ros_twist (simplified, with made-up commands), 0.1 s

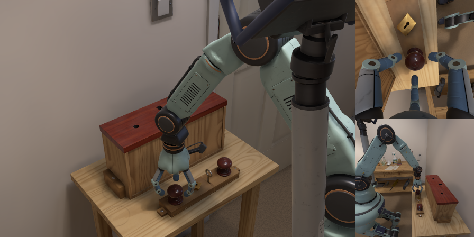R 397 143 800, 0 0 -100, -74 67 0, 65, tips 0 -40 147, 36 20 147, -36 21 147. Base. Camera -321 671 1673, 65 -49 -58, -61 -79 -1

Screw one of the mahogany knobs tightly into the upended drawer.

twist: {linear: {x: 0.001, y: 0.000, z: -0.039}, angular: {x: 0.00, y: 0.00, z: 0.00}}
gripper: {position: 0.056}
thumb: {thumb_x: 0.000, thumb_y: 0.005, thumb_z: -0.010}
index: {index_x: -0.019, index_y: -0.015, index_z: -0.010}
middle: {middle_x: 0.020, middle_y: -0.006, middle_z: -0.010}
cmd_vel: {linear: {x: 0.000, y: 0.000}, angular: {z: 0.00}}
